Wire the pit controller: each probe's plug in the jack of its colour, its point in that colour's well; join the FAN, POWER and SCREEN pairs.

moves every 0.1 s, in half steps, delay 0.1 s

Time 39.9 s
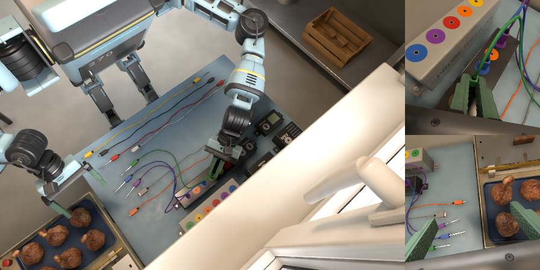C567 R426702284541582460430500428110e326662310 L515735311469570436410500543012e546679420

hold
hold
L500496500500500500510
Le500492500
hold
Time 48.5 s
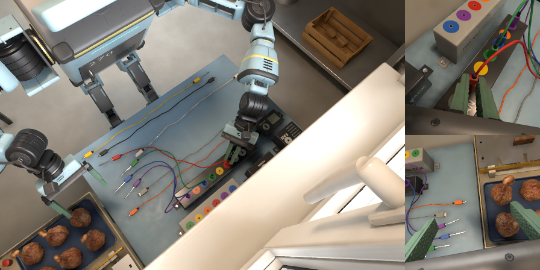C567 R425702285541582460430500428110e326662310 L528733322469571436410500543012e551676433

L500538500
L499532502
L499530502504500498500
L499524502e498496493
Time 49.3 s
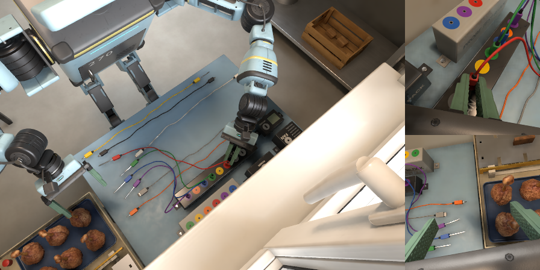C567 R425702285541582460430500428110e326662310 L528735322469570436410500543012e551676432

hold
hold
L499496502500500500510
hold
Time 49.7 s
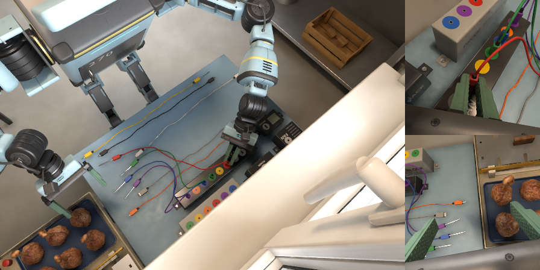C567 R426702285541582460430500428110e326662310 L528735322470571437410500543013e551675432

hold
hold
hold
hold
R498508512501492511494 L507484514
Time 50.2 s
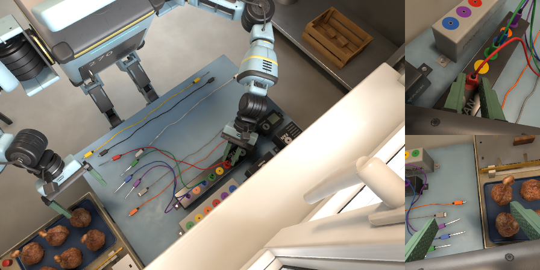C567 R425702285541582460431500428109e326662310 L528734323469571437410500543022e551675432

R496516527501482521484 L513468531
R494522542502472533500 L513460547500494500500
R494528552503466541488 L507462558503486500500e516452557
R494528552501462542500 L501468568504474501500e511434559
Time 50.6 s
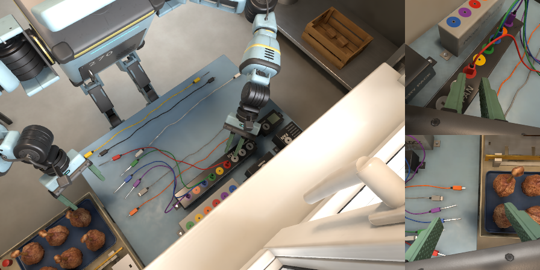C567 R424707294526591469451485414082e332659306 L531726334475572435407500536022e554669442

R491528549501464542500 L495474576506468502500e508438563
R488530552503462544487 L499472587509462502500e506464580
R489532558502458548500 L517466596509454502500e504482596
R490530562502456551487 L536456602509450502500
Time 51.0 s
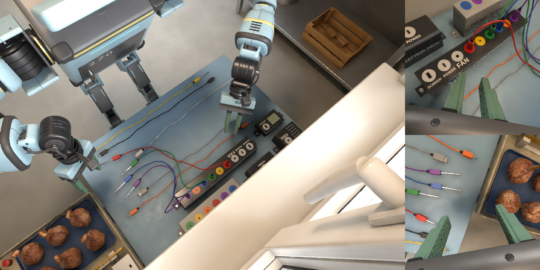C567 R422714306501596474486474404062e345655300 L532718353495575434400498506022e555659460

R490532562502456554500 L550454603510448500500
R489532561502454554488e610480476 L557454601510448500500
R487530560502454554500e621484485 L560454601510450500500
R487528557502454554487e621492491 L557456598510452500500
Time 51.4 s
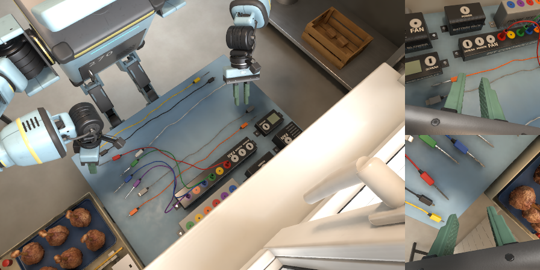C567 R419721319472591470530479407037e369651296 L545708376519579441405499468022e552658482

R488530555504454552500e630502503 L550460590509456502500
R489530551503458549491e629506513 L543466574509464502500
R487530544502462545500e622496522 L532476555507472501500
R481536539502470535500e601500526 L520486535504482501500
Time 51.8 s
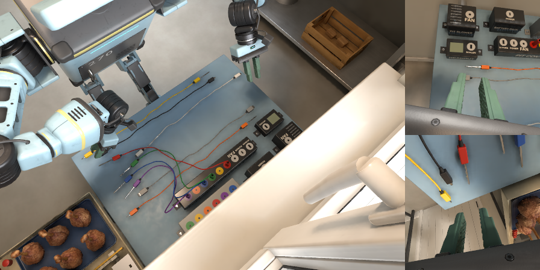C567 R417726329453579460560495420022e397651298 L552702389531581450415500447022e547659494

R475544539502486517500e565520515
R474546535 L503496503
R475544524
R483532514
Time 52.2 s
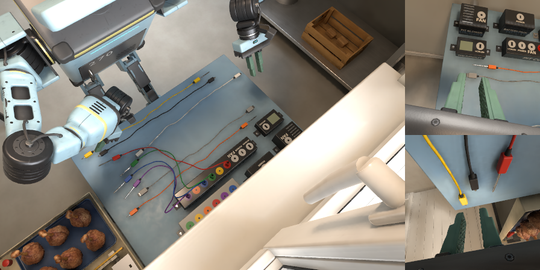C567 R411737336450575457565500424022e407657301 L553701391532582452417500444022e547660495

R494512508
hold
R500500500
hold
R495506496
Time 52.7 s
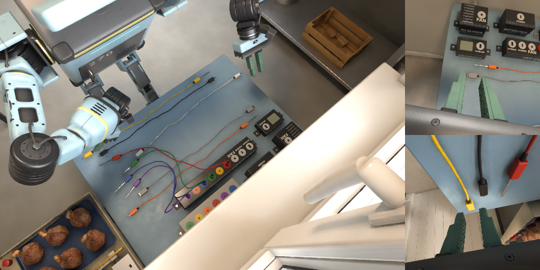C567 R410738337450575457565500424022e408659301 L553701392532582452417500444022e547660495

R485514493
R476522488
R473528486500502500500
R476526485
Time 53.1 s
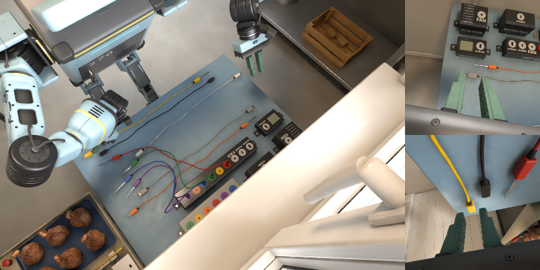C567 R407741335450575458564500423022e404662299 L553701392532582452417500444022e547660495

R483522489
R489516494
hold
R500504500
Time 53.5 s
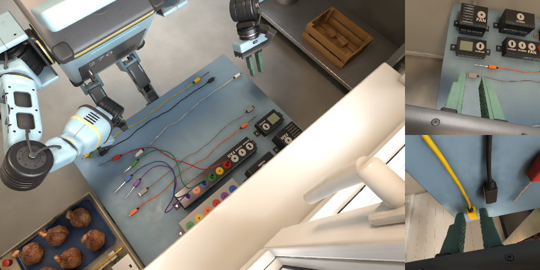C567 R403746333449575458564500423022e401664298 L553701392532582452417500444022e547660495

hold
hold
hold
R500498500500500500478
hold
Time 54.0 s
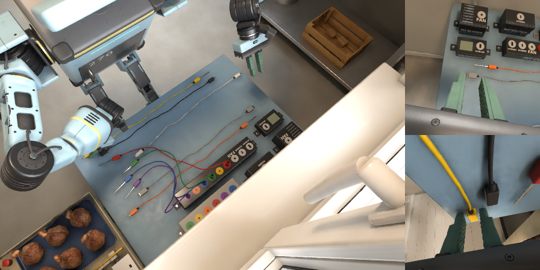C567 R404746333449575458564500423022e402664298 L553701392532582452417500444022e547660495

hold
hold
R504492495501502496500
R510472490502506488500
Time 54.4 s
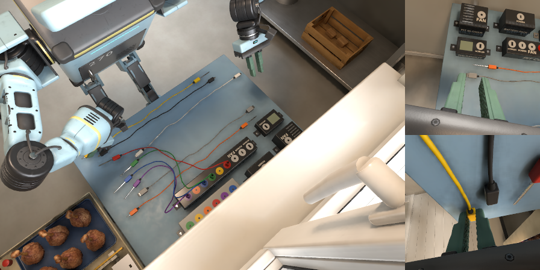C567 R404745332450576458563499423012e401663298 L553701392532582452417500444022e547660495

R520450482502512478500
R529430474504518470500
R544418472505520463500
R567418472504524457500e415438505
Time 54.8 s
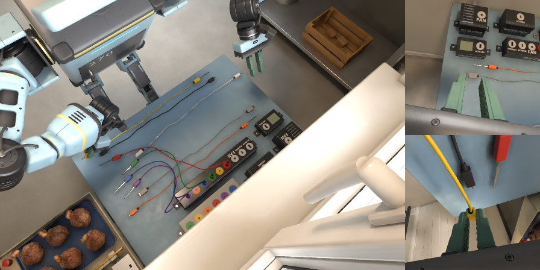C567 R409733328461585465554491417012e383650296 L553701391532582452417500444022e547660495

R589430477507526454500e443456510
R609450484507526454500e479476506
R623468489506524455500e512492502
R628476492506522455500e526496500
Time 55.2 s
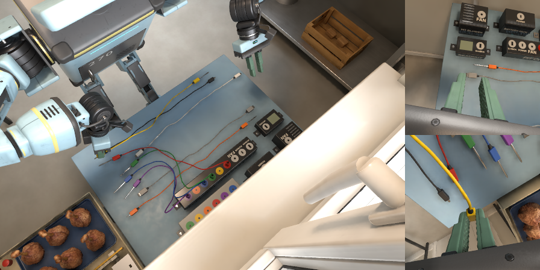C567 R430720324487596475532480408012e377644297 L553701392532582452417500444022e547660495

R628478492506522455500
R627478493506524455500
R629480494506524455500
R630480493506522455500e549512504
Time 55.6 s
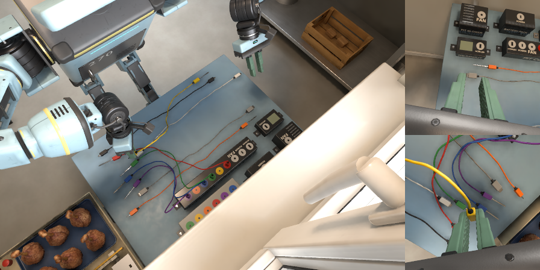C567 R458714323515597479508477403012e386645297 L553701392532582452417500444022e547660495

R628478492506522455500e547508505
R627476493506524455500
R627476493506524455500
R627476490504522454500
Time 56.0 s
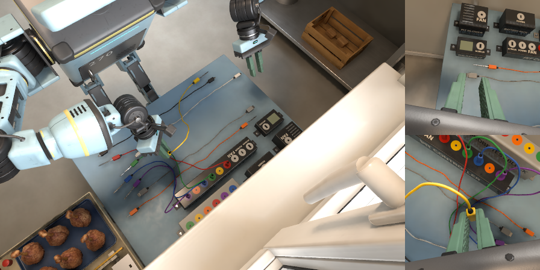C567 R486708321542588478484483403012e397648299 L553701392532582452417500444022e547660495

R627478490504524454500e560526513
R627482490505524453500
R611508490505520460500
R577554491503512474500
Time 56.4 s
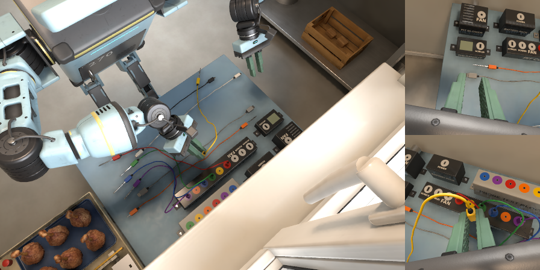C567 R513704319565571472463496407012e410656302 L553701392532582452417500444022e547660495

R542586493502506488500e535564511
R517590496e516556506
R504578498498500499500e507548504
R500562500e503538503
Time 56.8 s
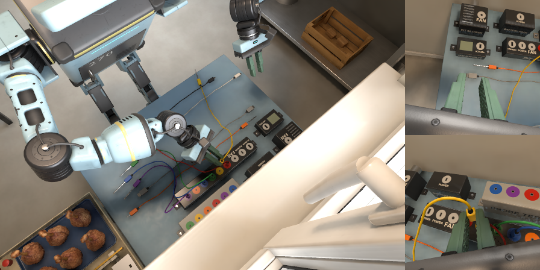C567 R522722317569566469459500409012e415668304 L553701392532582452417500444022e547660495

R499540502e503524503
R499522502
hold
hold
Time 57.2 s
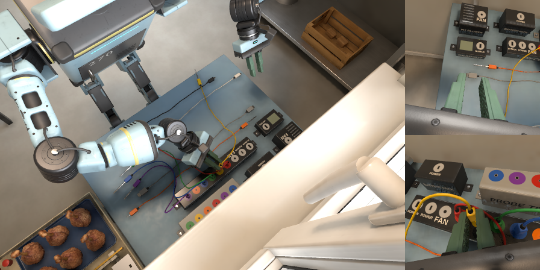C567 R522727317569566469459500409012e416672304 L553701392532582452417500444022e547660495

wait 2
R501508496
R502514491
R501516493
R500512497
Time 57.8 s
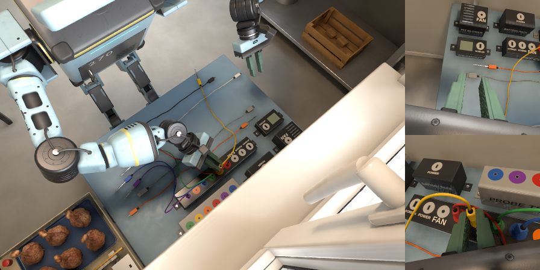C567 R522729316569566469459500409012e415673304 L553701392532582452417500444022e547660495

R500514500
R500518500
R500524500
R499528502
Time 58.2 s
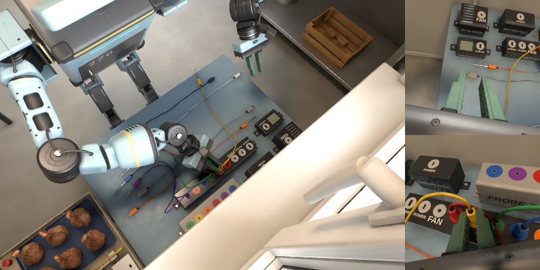C567 R522732315569565469459500409012e416676305 L553701392532582452417500444022e547660495

R499532502
R500536500
R500532500
Re507504504
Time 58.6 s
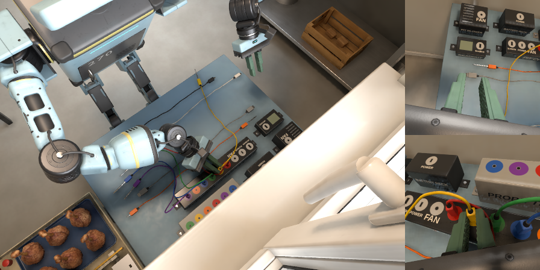C567 R522734315570564468459500409012e415678305 L553701392532582452417500444022e547660495

R500524500
R502516501
R502506501 L501500498
R502498501
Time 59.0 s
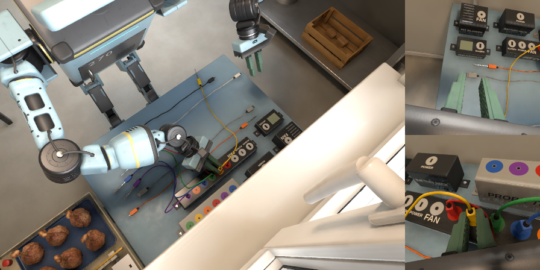C567 R522734315570564468459500409012e416676305 L553701392532582452417500444022e547660495

hold
hold
R499496502500500500510
hold
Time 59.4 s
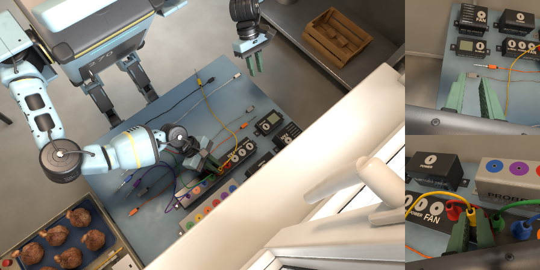C567 R522734315569566469459500409012e416676305 L553701392532582452417500444022e547660495

R500498500
hold
hold
hold
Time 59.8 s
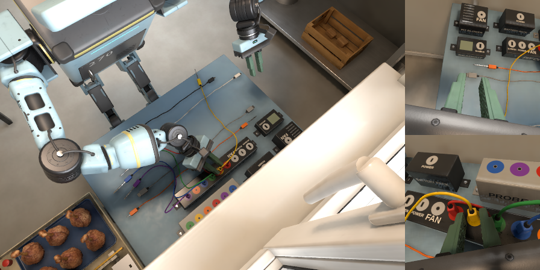C567 R522733316569566469459500409021e416676305 L553701392532582452417500444022e547660495

hold
R482486506
R466470516502498501500
R457464524499494507500e477460487
R449468531498490519500 L500500500
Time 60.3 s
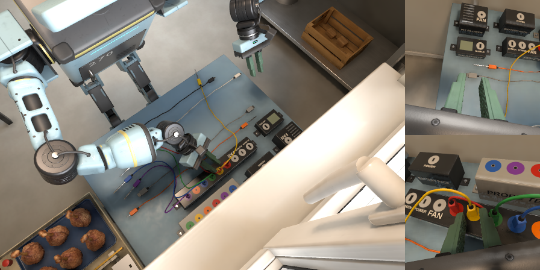C567 R517729318569566470460500408022e412671302 L553701392532582452417500444022e547660495

R437474542495480537500
R428484544491472555500
R422490526489466564500
R419498498491464568500
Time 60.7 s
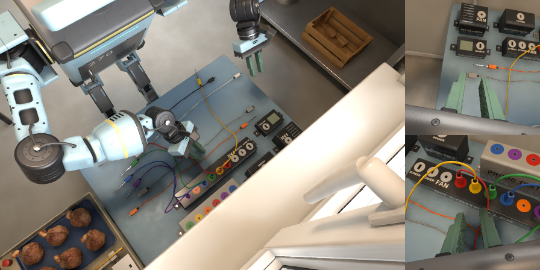C567 R503724326550583476478485404022e411656303 L553701392532582452417500444022e547660495

R417506463491464568500
R419510438491464568500
R419512426491466568500
R420510421491466568500e514492509
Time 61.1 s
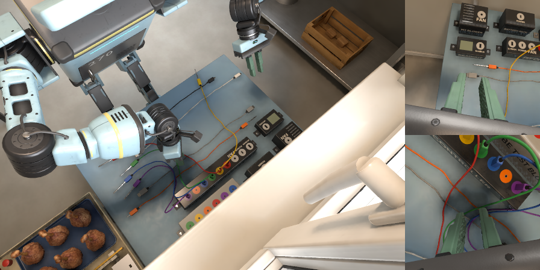C567 R485725317510597477515476404022e411650304 L553701392532582452417500444022e547660495

R420508421491464568500e520494511
R420506421491464568500e518500510
R423508424491464565500e525508510
R431516430490466562500e527512512
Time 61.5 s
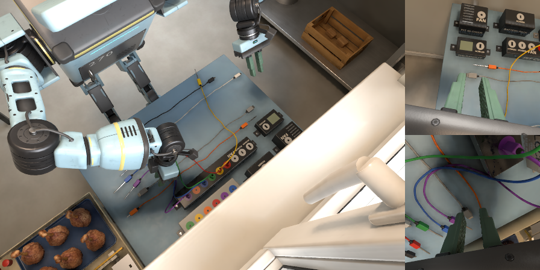C567 R467727300470590468550486414022e414650305 L553701392532582452417500444022e547660495

R446528443492476548500
R460542457494486529500
R475546474497492513500
R487542487
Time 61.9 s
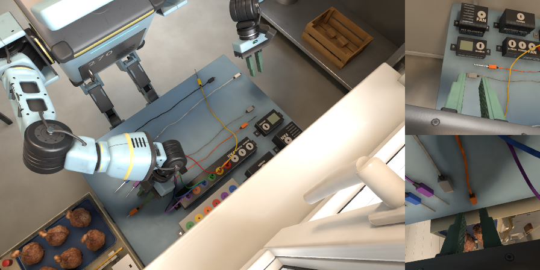C567 R457734289450576458565500424022e417656306 L553701392532582452417500444022e547660495

R494526495
hold
hold
hold
R492510491500502500500
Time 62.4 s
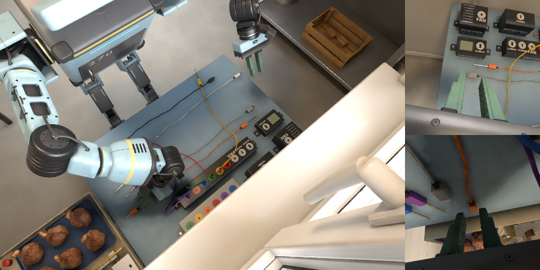C567 R455738288450576457565500424022e417658306 L553701392532582452417500444022e547660495

R483520483
R475526480500504500500
R477526481e480528486
R481524485500502500500e482528488
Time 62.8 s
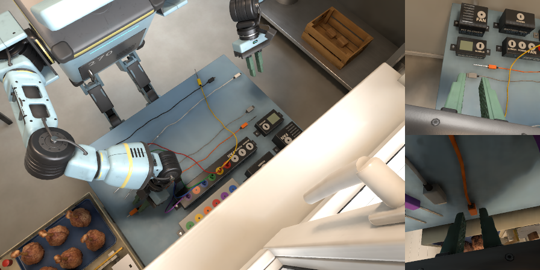C567 R452743284449575458563500423022e414662303 L553701392532582452417500444022e547660495

R488520490
R495510493
hold
R498502499
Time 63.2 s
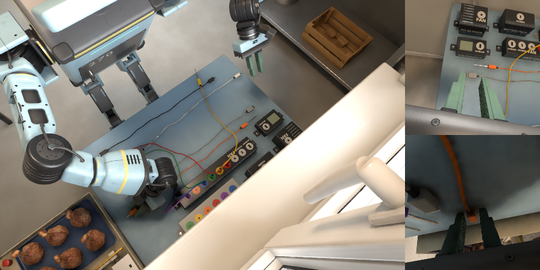C567 R450746282449576459563500422021e413664303 L553701392532582452417500444022e547660495

hold
hold
R498502499500500500478
hold
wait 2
